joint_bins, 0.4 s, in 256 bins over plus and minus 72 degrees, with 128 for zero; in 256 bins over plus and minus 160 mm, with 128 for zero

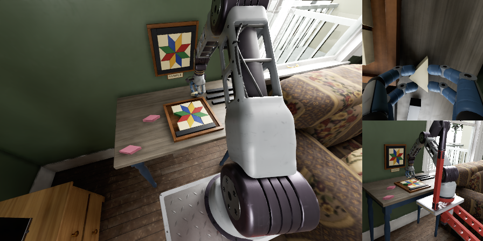R joints 13 51 83 0 46 -22, 940 -143 12, 1 0 -100, 99 16 1, 21, tips 19 -20 131, 18 17 131, -18 17 131, -18 -17 131. Torso joints 354. Camera 305 167 541, 62 -19 -76, -29 -96 0

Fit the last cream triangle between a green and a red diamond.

128 128 128 128 128 128 10 128 135 124 128 119 121 128 119 121 128 138 121 128
